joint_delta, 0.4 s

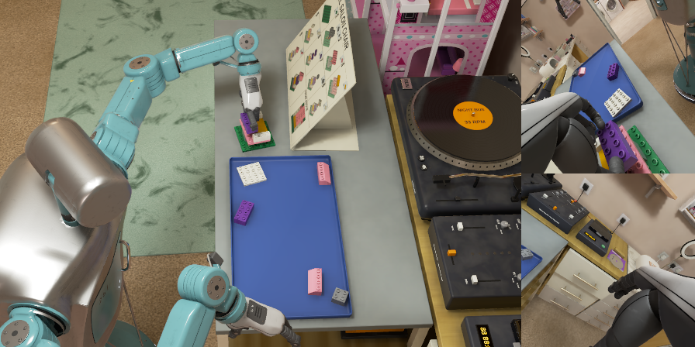R joints 118 37 -73 112 -106 99 -109, 533 -131 249, 0 0 -100, 100 0 0, 96, tips 15 -12 123, 21 106 124, 4 106 125. L joints -21 78 49 73 114 -98 -84, 367 585 75, -1 0 -100, -44 90 0, 30, tips 16 -17 107, 16 -78 108, 6 -45 62. Torso joints 179. Base. Camera 614 -725 1500, -10 62 -78, 98 18 2

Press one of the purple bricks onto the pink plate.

L489513501532454499513485t500494498i501507498m500500501 B500500500
